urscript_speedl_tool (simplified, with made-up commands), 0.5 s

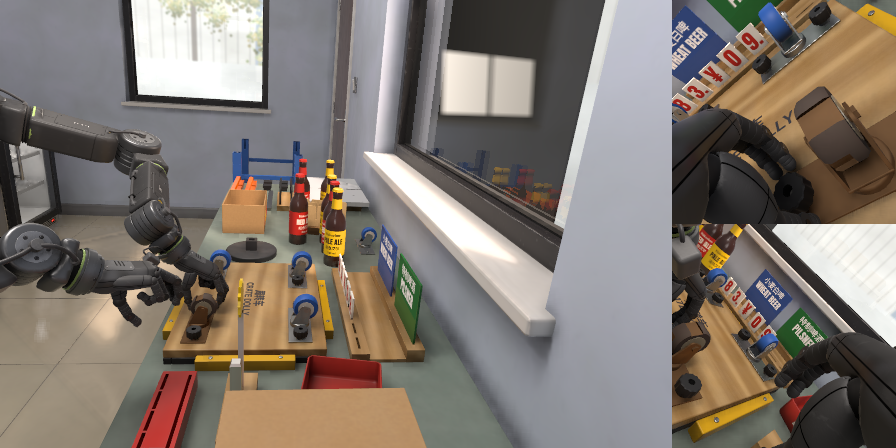R -265 367 629, 30 93 22, 75 -37 55, 50, tips 13 8 104, 20 71 105, 5 71 105, -8 34 56, -18 33 50. L -247 467 832, 0 100 0, -96 0 -27, 37, tips 15 -14 105, 19 -63 106, 5 -65 105, -9 -35 50, -18 -34 45. Base. Camera 519, 2 31 95, 100 -6 0

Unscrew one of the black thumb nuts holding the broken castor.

right: speedl(in_tool([0.000, 0.000, 0.000, 0.00, 0.00, 0.00]), a=5)
right: rq_move(96)
right: set_thumb([0.000, 0.000, 0.000])
right: set_index([0.000, 0.000, 0.000])
right: set_middle([0.000, 0.000, 0.000])
right: set_ring([0.000, 0.000, 0.000])
right: set_little([0.000, 0.000, 0.000])
left: speedl(in_tool([0.002, -0.021, 0.002, 0.00, 0.00, 0.00]), a=5)
left: rq_move(140)
left: set_thumb([-0.002, -0.002, -0.001])
left: set_index([0.000, 0.000, 0.000])
left: set_middle([0.000, 0.000, 0.000])
left: set_ring([0.000, 0.000, 0.008])
left: set_little([-0.001, 0.000, 0.002])
set_base([0.000, 0.000, 0.000])
